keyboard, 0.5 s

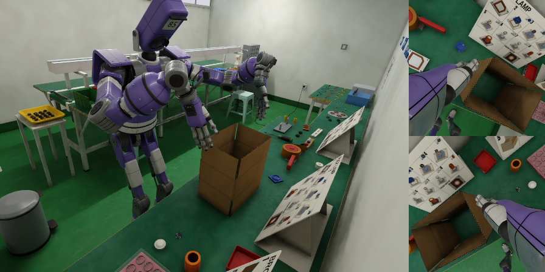R 45 329 765, 45 46 77, 12 82 -56, 29, tips 55 104 74, 27 144 97, 4 153 102, -17 145 97. L 233 330 991, -68 45 -58, -57 -82 3, 30, tips 55 -103 75, 27 -143 97, 4 -153 102, -18 -145 98. Base. Camera 1522, 4 46 89, 100 -8 0

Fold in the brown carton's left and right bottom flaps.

R> d2 f12 s11 k12 q15 l2 x1 L> d11 f11 w2 e16 l12 x1
